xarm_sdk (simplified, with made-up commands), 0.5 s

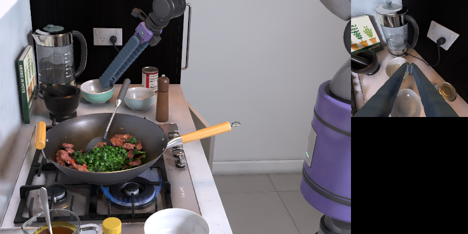R 889 -255 72, 61 -19 -77, -34 -94 -4, 3. Camera 283 1283 702, 19 -88 -43, -97 -23 5
arm.set_servo_cartesian([889.4, -254.5, 71.8, -177.0, -39.2, -21.7])
arm.set_gripper_position(14)

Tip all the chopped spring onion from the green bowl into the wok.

arm.set_servo_cartesian([888.6, -253.3, 58.0, -176.8, -39.0, -21.9])
arm.set_gripper_position(0)
